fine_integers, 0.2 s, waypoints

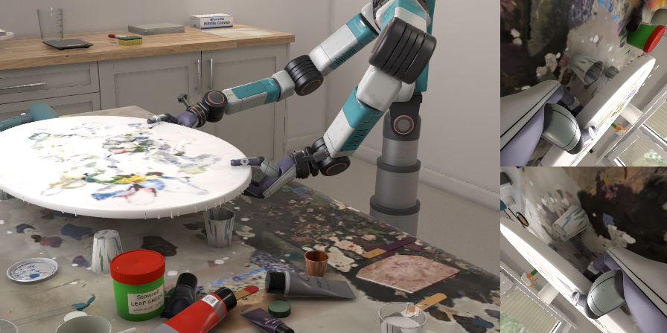R 665 188 132, 46 80 38, 29 27 -92, 14, tips 17 35 122, 20 66 123, 4 64 122, -13 61 119, -27 60 108. L 376 486 134, 91 20 37, -30 -31 90, 14, tips 18 -33 122, 19 -64 123, 4 -61 122, -12 -57 119, -28 -58 108. Camera 118 1743 593, 17 -93 -33, -98 -18 1
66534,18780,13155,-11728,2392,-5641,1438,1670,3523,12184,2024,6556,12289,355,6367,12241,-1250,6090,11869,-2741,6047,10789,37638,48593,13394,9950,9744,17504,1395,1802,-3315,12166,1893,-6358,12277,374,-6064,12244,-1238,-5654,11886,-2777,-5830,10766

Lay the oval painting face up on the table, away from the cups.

66388,18757,14503,-11407,2317,-5668,41,1933,6538,10560,2015,4497,11689,484,5361,11872,-1181,5815,11780,-2754,6062,10779,37564,48667,14439,9692,9433,17689,0,1807,-6507,10469,2007,-4368,11682,436,-5035,11807,-1214,-5491,11831,-2767,-5890,10766
